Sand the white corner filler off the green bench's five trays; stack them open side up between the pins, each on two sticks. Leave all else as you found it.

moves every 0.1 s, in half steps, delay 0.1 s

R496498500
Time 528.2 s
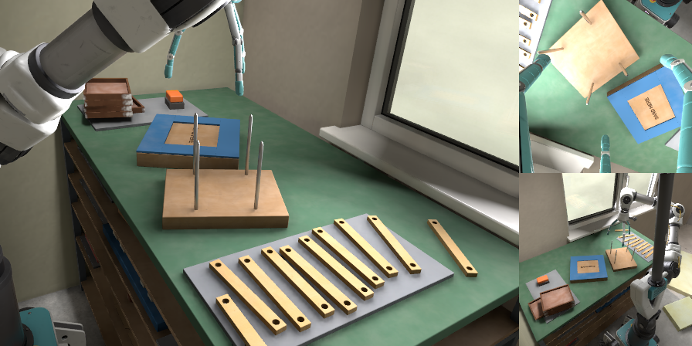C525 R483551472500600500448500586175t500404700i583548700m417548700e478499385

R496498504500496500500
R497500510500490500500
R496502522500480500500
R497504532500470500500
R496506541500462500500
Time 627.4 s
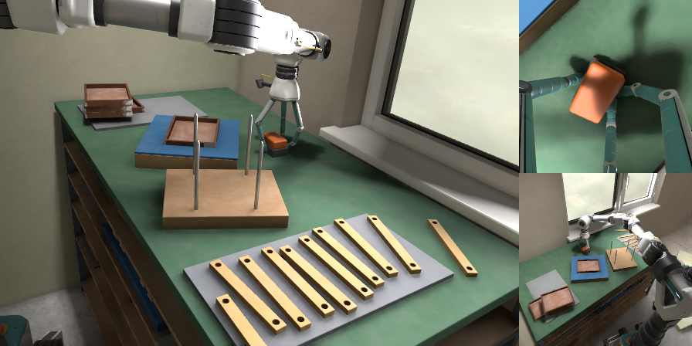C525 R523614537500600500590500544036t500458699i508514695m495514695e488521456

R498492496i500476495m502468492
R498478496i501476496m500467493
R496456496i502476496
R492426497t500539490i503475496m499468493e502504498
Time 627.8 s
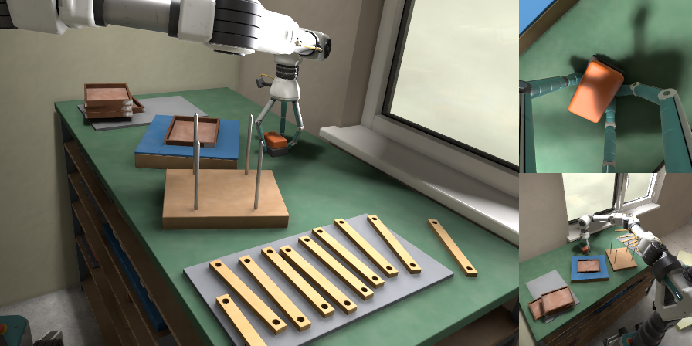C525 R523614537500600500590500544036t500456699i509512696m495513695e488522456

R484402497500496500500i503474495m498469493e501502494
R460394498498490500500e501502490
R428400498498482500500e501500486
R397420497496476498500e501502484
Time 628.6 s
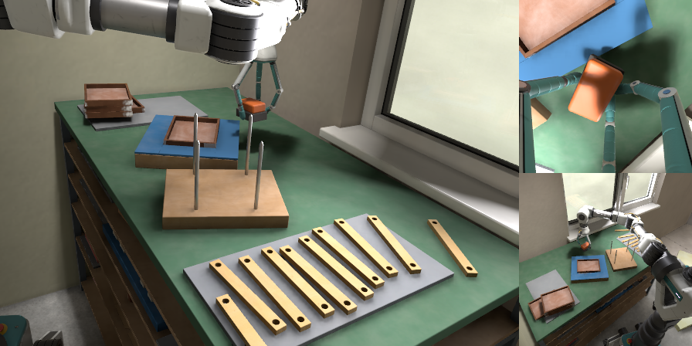C525 R504590537502600499581499558036t500455699i510511696m495512695e488523450

R359490497496470500500
R359492499496470500500e500494522
R359494497496470498500
R359496497498470498500
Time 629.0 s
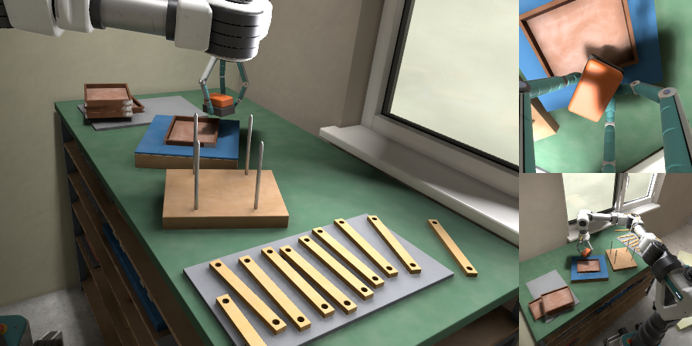C525 R481588537503600497570499571036t500455699i510511696m495512695e488522450

R359496497498470498500
R359496497498470500500
R361498496498470500500i503475496m497471495
R365510498498470500500
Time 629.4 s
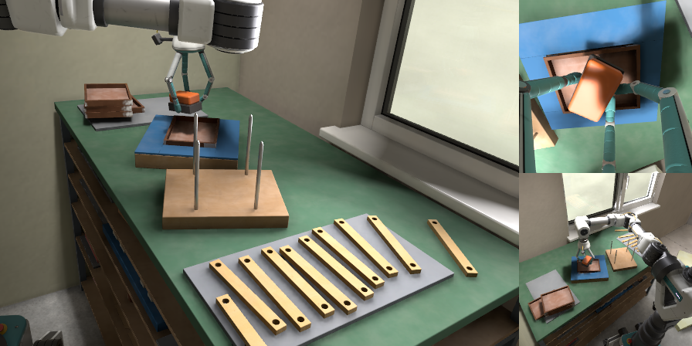C525 R458588537506600497557499582036t500455699i510511696m495512695e488520457

R377526497498474500500
R413552496498482500500
R451568496498490500500
R482566496
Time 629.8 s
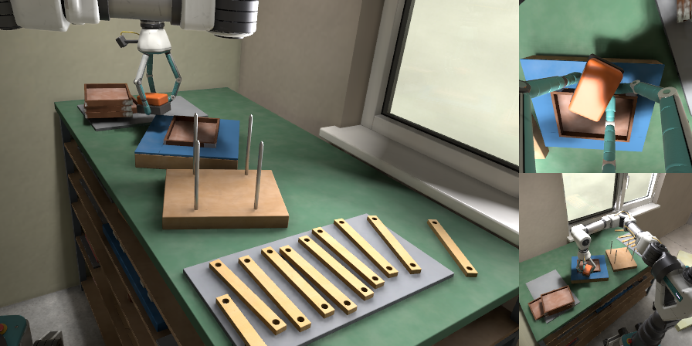C525 R438592537507600497544500590036t500455699i511511696m496512695e486516469

R496552496
R498528498
hold
hold
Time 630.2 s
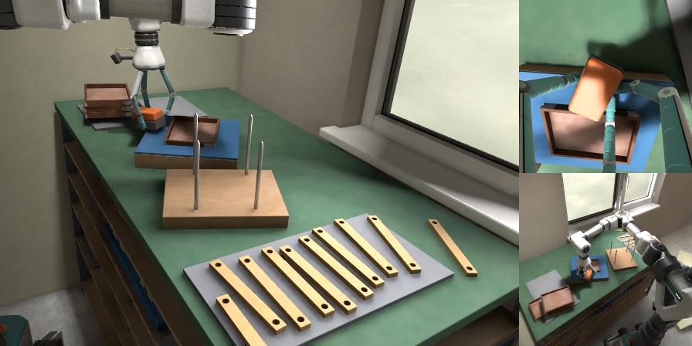C525 R436602537507600496542501591036t500455699i511511696m496512695e486516471

hold
Rt500541490i502476496m496471495
hold
R497498516502506502500
R494498549502516504500
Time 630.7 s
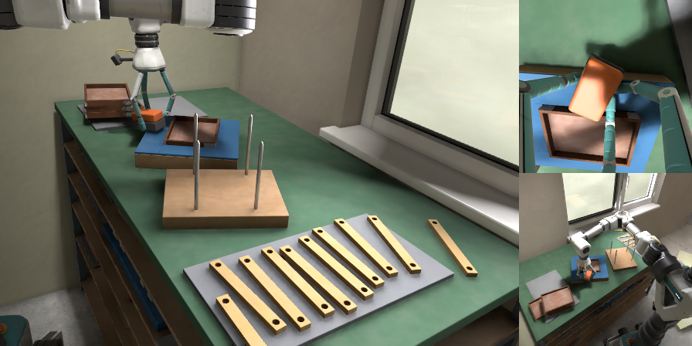C525 R436602537507600496542501591036t500455699i511511696m496512695e486516471

R491496579503524506500
R488496595503530506500e478480572
R504496588505526506500e483482554
R536494561
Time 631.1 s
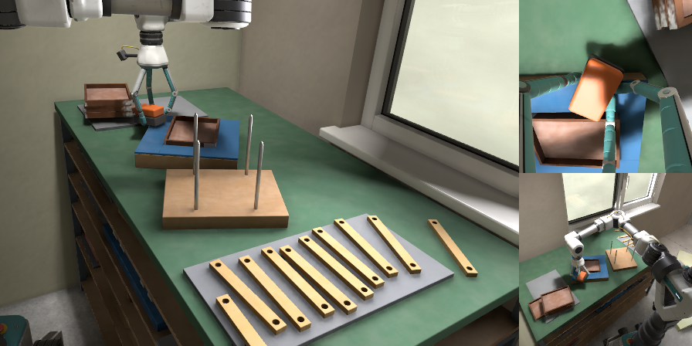C525 R435603550503600496554501584036t500455699i511511696m496512695e483515479

R549496510
R537498446
R501498442
R467498489i497478495m492472496
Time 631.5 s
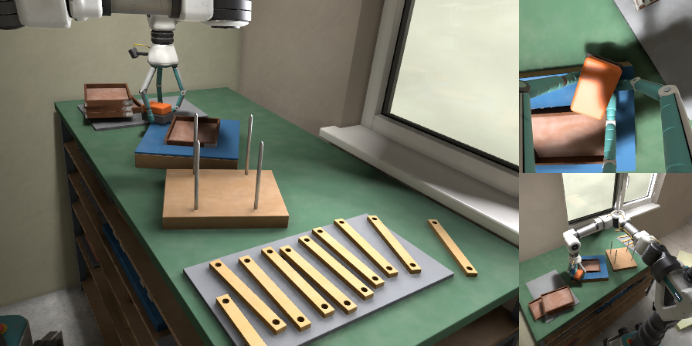C525 R440602551502600498558501582037t500454699i516509697m499511695e483514478

R467496539
R501496554
R529496511
R531496445
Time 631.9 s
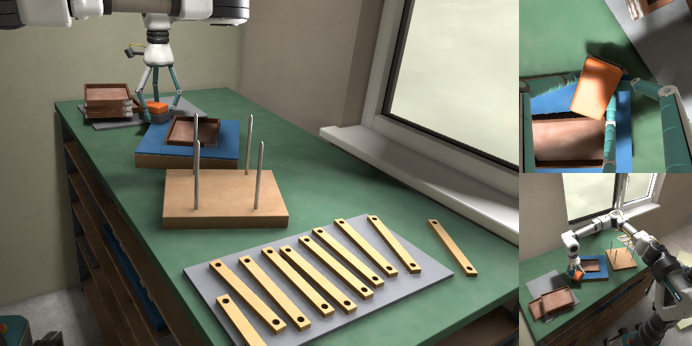C525 R438603555502600498558501582037t500455699i515509697m498512695e482513482

R500496438t500542489i497477494
R465498489
R465496539
R501496554
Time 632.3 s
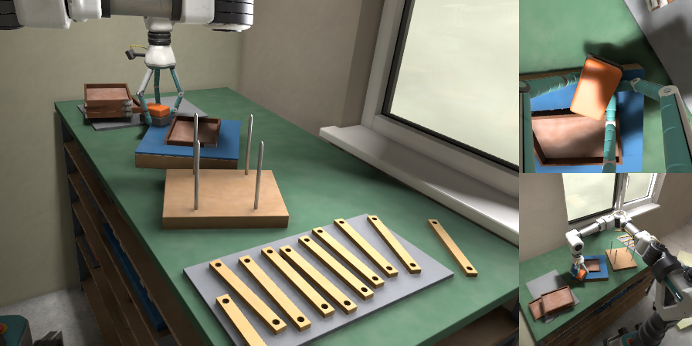C525 R438602550502600498558500582037t500455699i515509697m497512695e484515476

R529498511
R531496447500502500500
R501496440
R463496491i495478494m492472496e497494514
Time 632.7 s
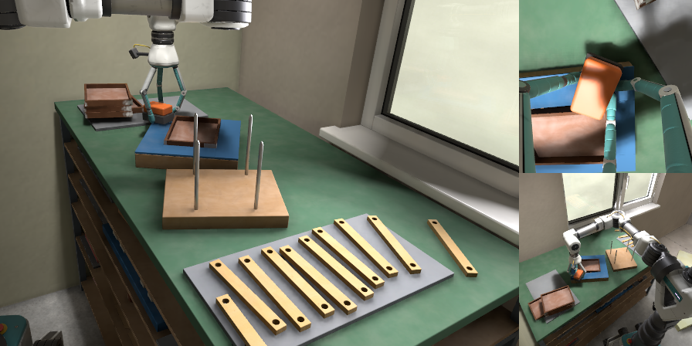C525 R440602551502600498558501581037t500454698i516509697m499512695e484515478

R465496539e483482554
R501496552
R531498511
R533498447
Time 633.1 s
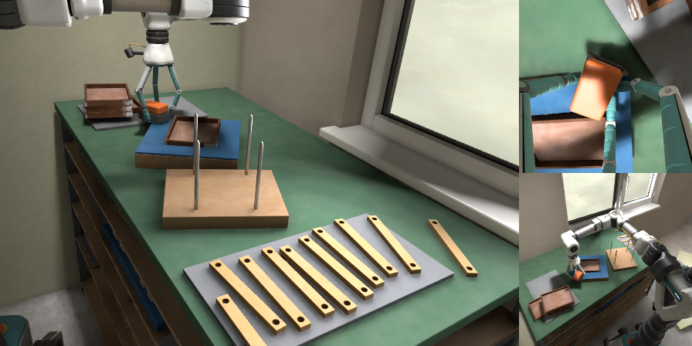C525 R438603555502600497558501581037t500455698i514510697m497512695e482513482

R501498440
R465496489
R465496537
R501496552
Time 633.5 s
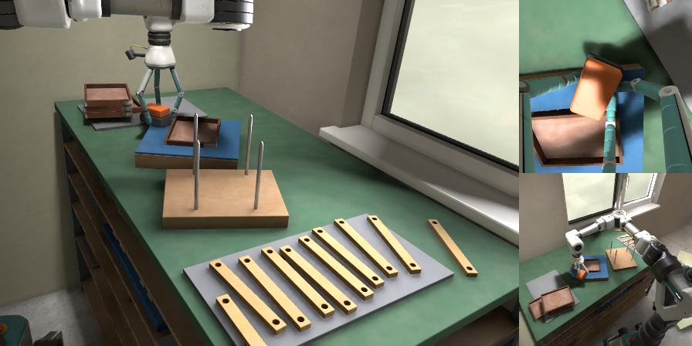C525 R438602550502600498558500581037t500455698i514510696m497512695e484515476

R529498511
R532496449
R501496442
R465496491
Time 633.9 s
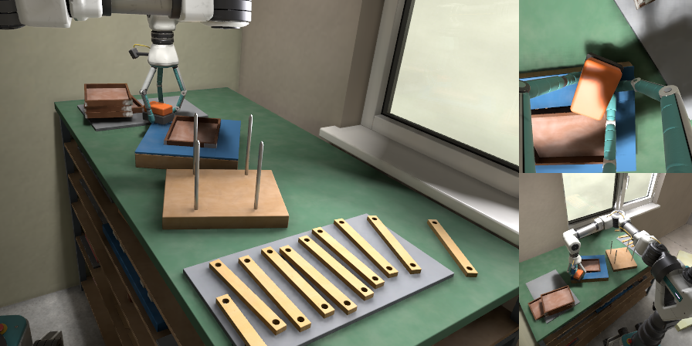C525 R440602551502600498558501581037t500455698i515509696m498512695e483514479

R467496537
R501496552
R529498511
R532496449
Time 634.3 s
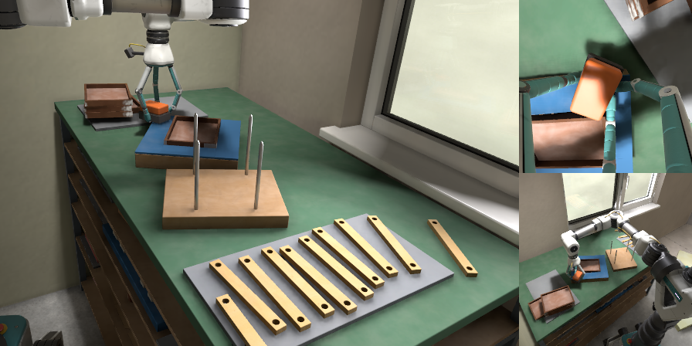C525 R438603555502600497558501581037t500455698i514510696m497512695e482514482

R501496442
R465496489i494477494
R467496537e483484552
R499496552
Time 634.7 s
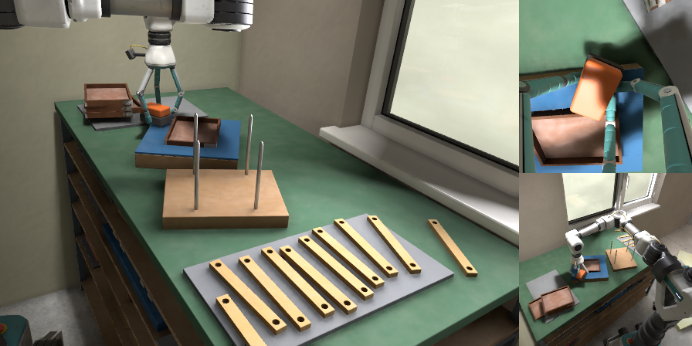C525 R438602550502600498558500581037t500455698i514510696m496512695e484515476

R529498511
R532498449
R505498443
R473496492
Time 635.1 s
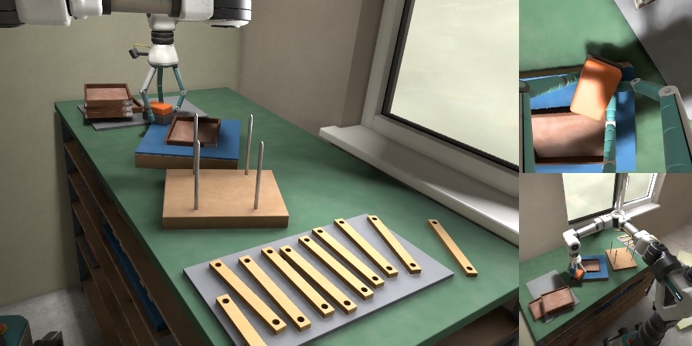C525 R440602551502600498558501581037t500454698i514509696m498512695e483514479

R471496537
R493496551
R518498520
R526496480
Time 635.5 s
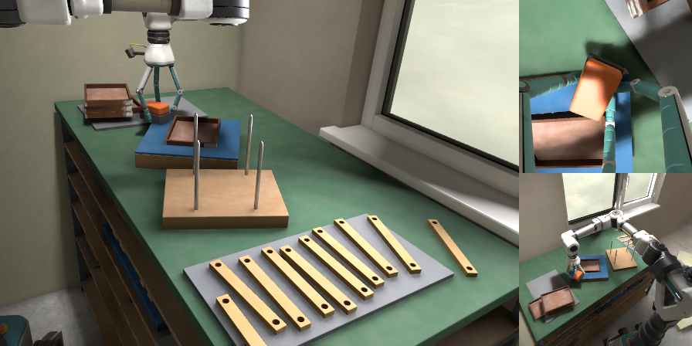C525 R438603555502600497558501581037t500455698i513510696m496512696e482513482

R509496461
R475496462
R462496459500494498500
R467494449498484496500
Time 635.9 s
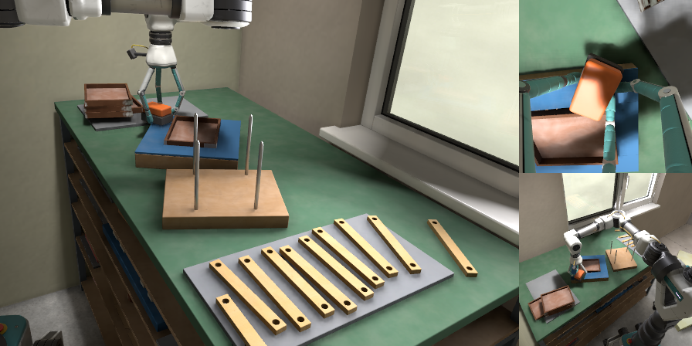C525 R438603551502600498558500581037t500455698i513510696m496512696e484514478

R484492433497474494500
R497492424495470494500
R500492434495474494500
R500494458498482496500
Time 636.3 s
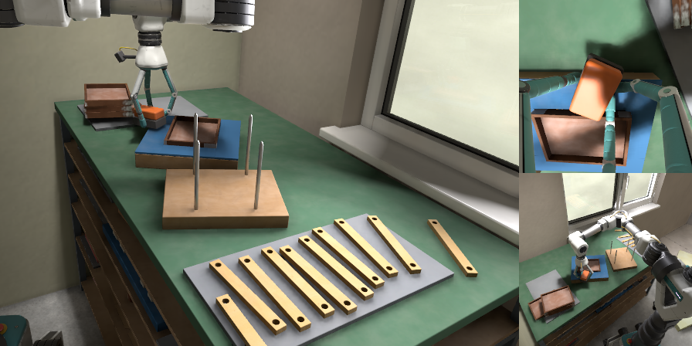C525 R436602540505600497547500588036t500455698i513510696m496512696e485515474

R498496480498492498500
hold
hold
hold
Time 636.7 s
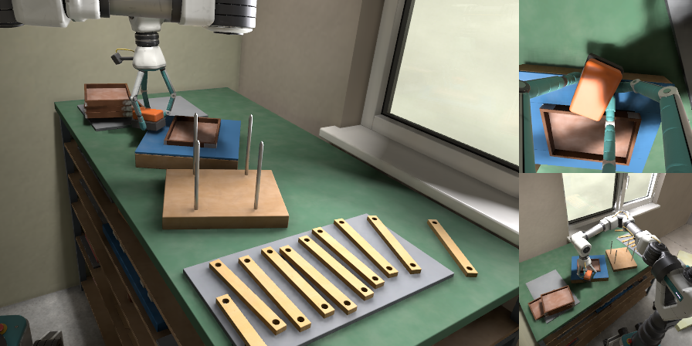C525 R436602537507600496542501591036t500455698i513510696m496512696e486515471

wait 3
R500498498
hold
hold
R495498533500514500500
R494498567500526500500
R490498595500536498500
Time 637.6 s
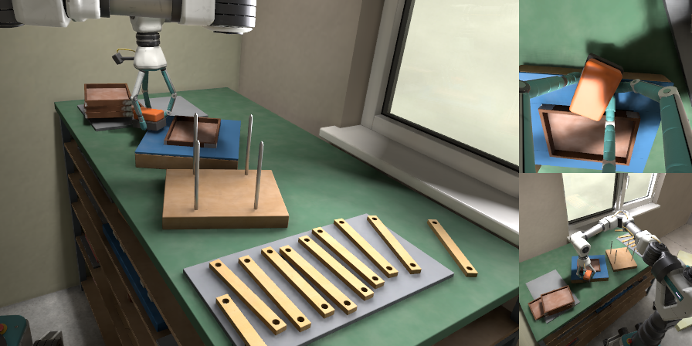C525 R436602539507600496545501589036t500455698i513510696m496512696e486515471

R495498599502538498500
R521496576502528498500
R546496540502516500500
R544500476
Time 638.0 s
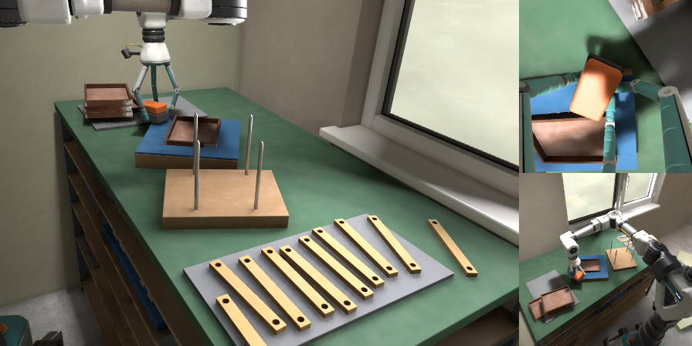C525 R437602554507600494561501579036t500455698i513510696m496512696e481514485

R520502430
R484500457
R463496517
R483494554
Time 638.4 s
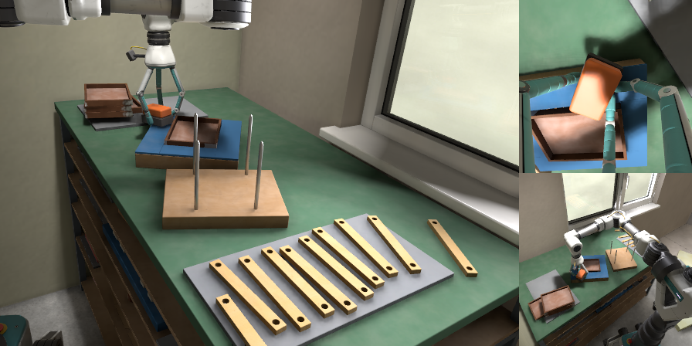C525 R440602548506600495562500578036t500454698i513510696m496511696e484515478

R518496543
R532498477
R518498428
R482498457
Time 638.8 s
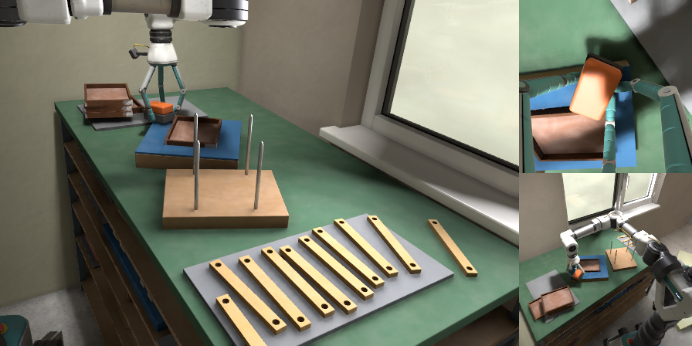C525 R441602553506600495562501578037t500454698i514509696m497511695e482514483

R461496518e487490537
R483494554
R518494543
R534496477
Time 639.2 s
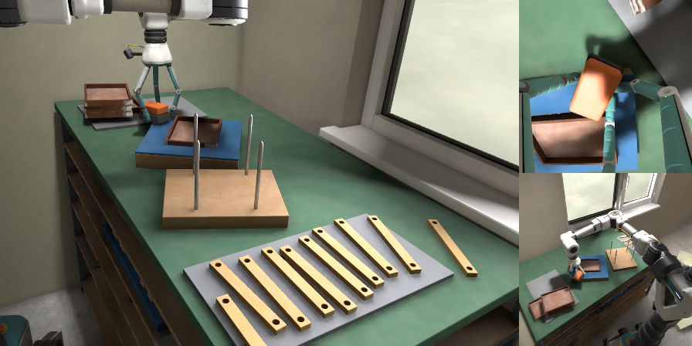C525 R438602554506600495562500578036t500454698i513510696m496511696e481514484

R518498428
R480498460
R461496518
R483494554
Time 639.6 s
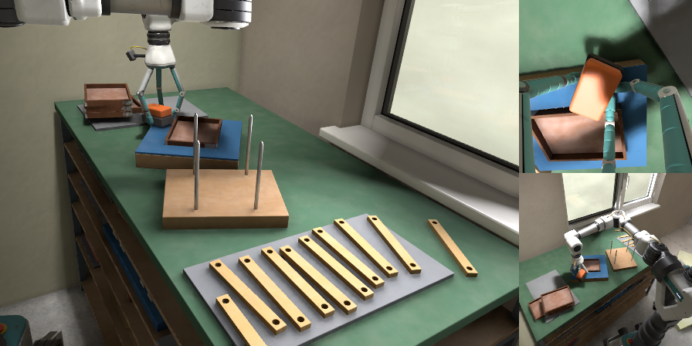C525 R440602548506600495562500578036t500454698i513510696m496511696e484514478

R518496541
R534498477
R518500428
R480498460
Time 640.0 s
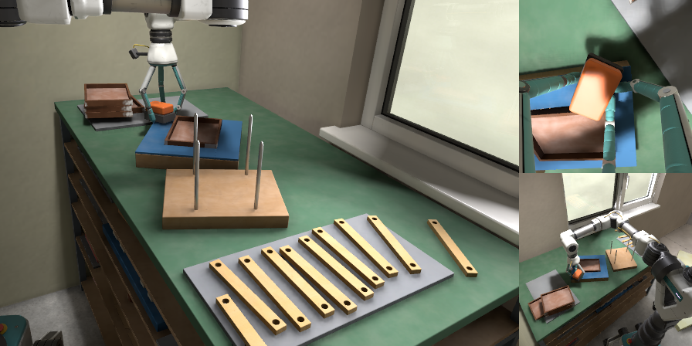C525 R441602553506600495562501578036t500454698i513509696m497511695e482514483

R462496520
R483494554
R518496541
R532498477
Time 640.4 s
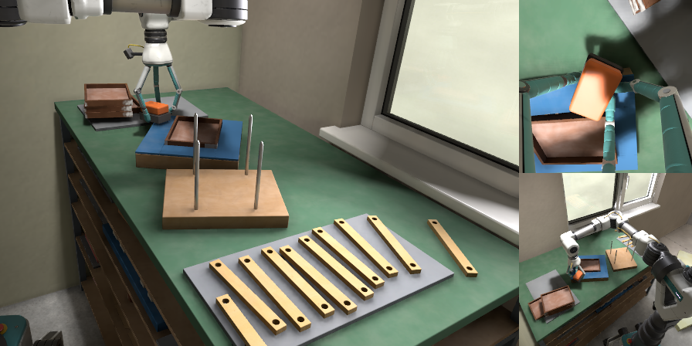C525 R438603554506600494562500578036t500454698i513510696m495511696e482514484

R518498430
R478498460
R460494520e485490539
R483494554e482488550
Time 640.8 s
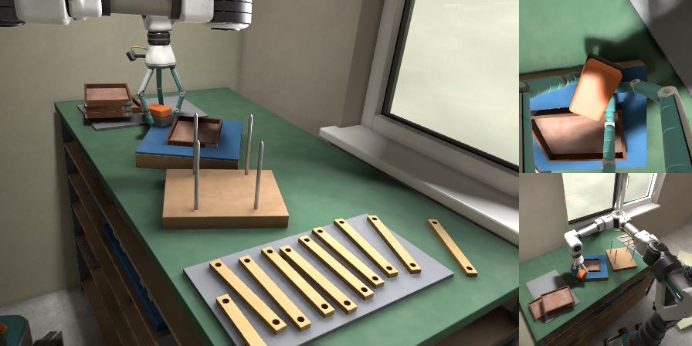C525 R440602548506600495562500578036t500454698i512510696m495511696e484515478

R520494542
R534498477
R518498428
R478498458
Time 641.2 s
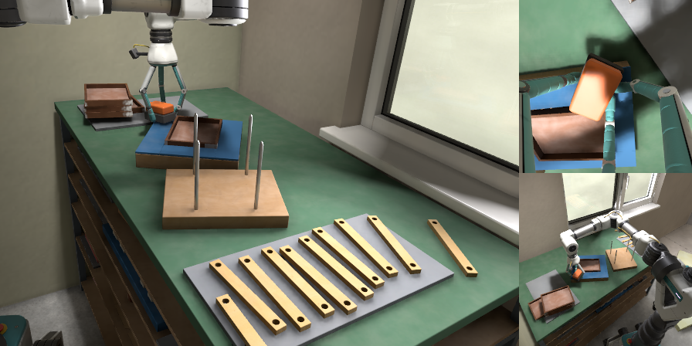C525 R441602553506600495562501578036t500454698i513509696m496511695e482514483

R461496518
R483494554
R518496543
R532498477
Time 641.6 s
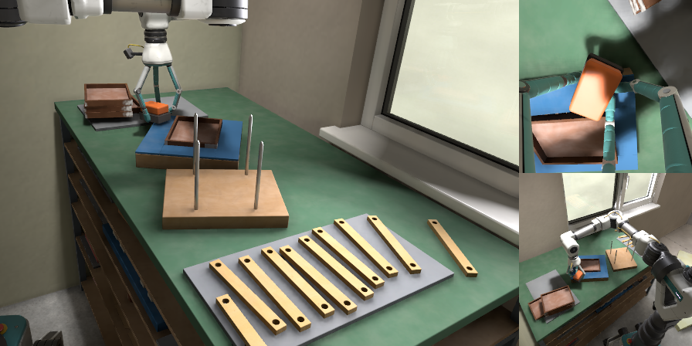C525 R438602554506600494562500578036t500454698i512510696m495511696e482514484

R518500430i498477494
R480498460
R462496520
R483492554
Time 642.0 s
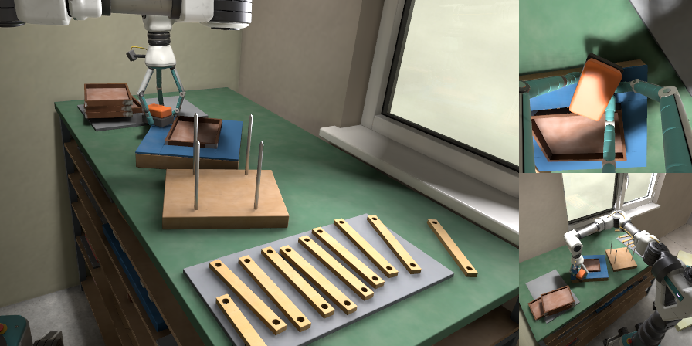C525 R440603548506600495562500578036t500454698i513510696m496511696e484515478

R518494541
R532498479
R518500428
R485500441
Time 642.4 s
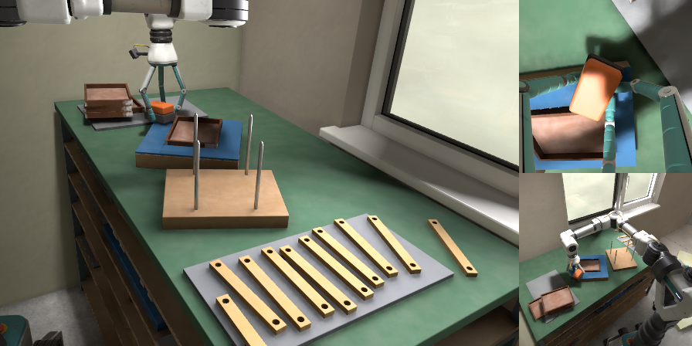C525 R441602553506600495562501578037t500454698i514509696m497511695e482514482

R463496473500498500500
R464494477500484500500
R476492454500468500500
R492492432500462500500
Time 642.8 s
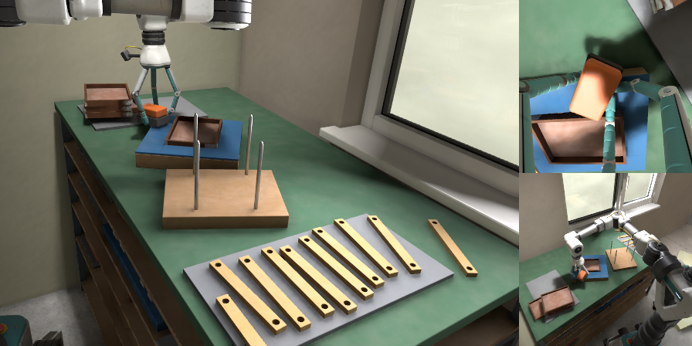C525 R437603547507600495559500581037t500454698i513509696m496511696e483515479

R500492434500466502500
R500494458498478502500
R498496480
hold
